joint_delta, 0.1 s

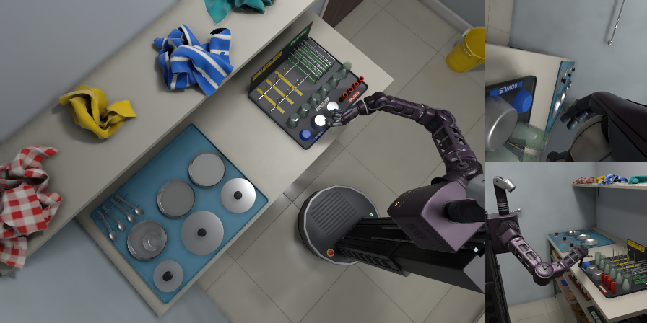R joints 37 47 -42 102 -79 41 67, 535 -85 128, 78 38 -50, -40 91 8, 40, tips 13 15 105, 20 69 106, 5 67 105, -8 34 56, -18 33 50. Torso joints 713. Base. Camera 434 502 1290, 16 -14 -98, -64 -76 0

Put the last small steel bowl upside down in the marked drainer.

R447479549503524446506486t500504500i500489500m500492500r500500500l500500500 B500500500
